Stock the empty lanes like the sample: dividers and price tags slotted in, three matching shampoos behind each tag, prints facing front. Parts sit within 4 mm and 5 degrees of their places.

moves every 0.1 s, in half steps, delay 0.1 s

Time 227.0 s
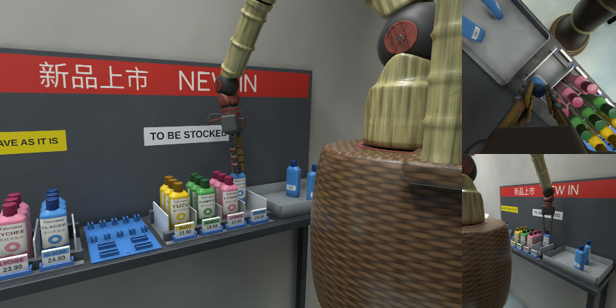C508 R504548509512599498480500402025e539400456

R502508496
hold
hold
R500500498500500500513
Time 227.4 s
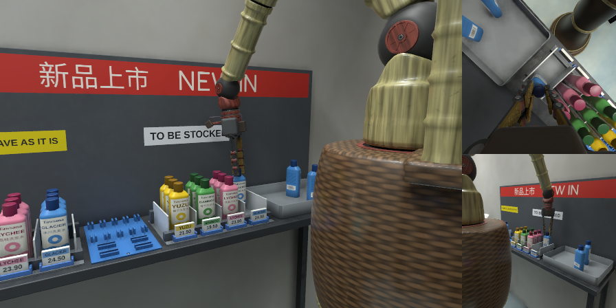C508 R505550509512599498480500402025e539402456

hold
hold
hold
hold
hold
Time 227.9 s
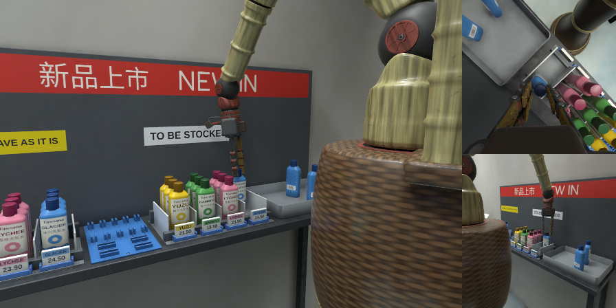C508 R504550509512599498480500402038e539402457

R504494496
R506472499500502500500
R512448501500504500500
R531428507500512502500
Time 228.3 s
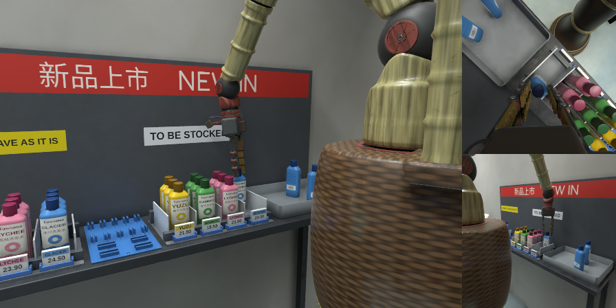C508 R505549509512599498479500402038e539401456

R557426514500522502500
R582442522502530504500
R600464528502538504500
R610484531502542504500
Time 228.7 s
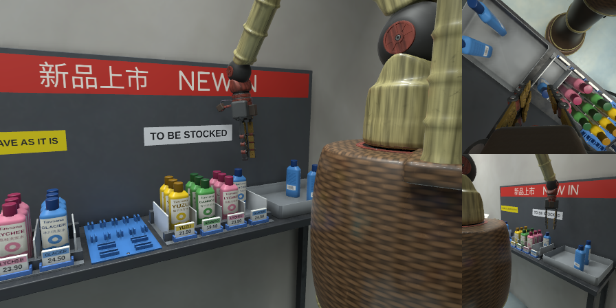C508 R516535512509600497466500406038e549391453

R609492533502542504500
R610496531502542502500
R610496529504542502500
R610498527504542502500
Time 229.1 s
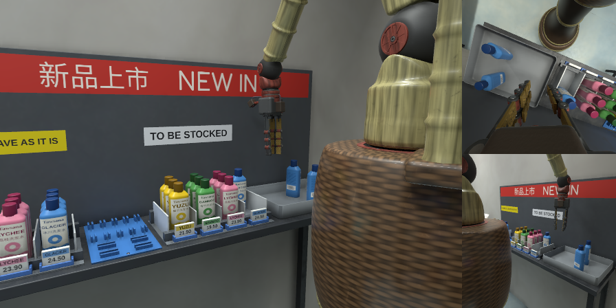C508 R541533520504600496436499423038e566388456

R610498529506542501500
R610500531506542501500
R606506528506540501500
R592518525504536500500
